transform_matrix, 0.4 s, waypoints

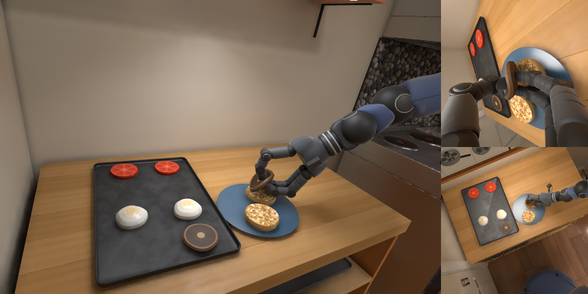R 675 -349 938, 54 46 -70, -54 -46 -71, 1, tips 0 -16 159, 15 8 161, -15 7 161. Base. Camera 403 183 1282, 58 -71 -41, -72 -67 14
matrix: 0.645 -0.536 0.545 0.675 -0.764 -0.456 0.457 -0.349 0.004 -0.711 -0.703 0.938; gripper: 0.001; thumb: 0.000 -0.016 0.159; index: 0.015 0.008 0.161; middle: -0.015 0.007 0.161
base: 0.000 0.000 0.000

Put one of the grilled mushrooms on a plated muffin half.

matrix: 0.645 -0.547 0.534 0.676 -0.764 -0.462 0.450 -0.347 0.001 -0.698 -0.716 0.942; gripper: 0.000; thumb: 0.000 -0.014 0.159; index: 0.015 0.006 0.161; middle: -0.015 0.006 0.161
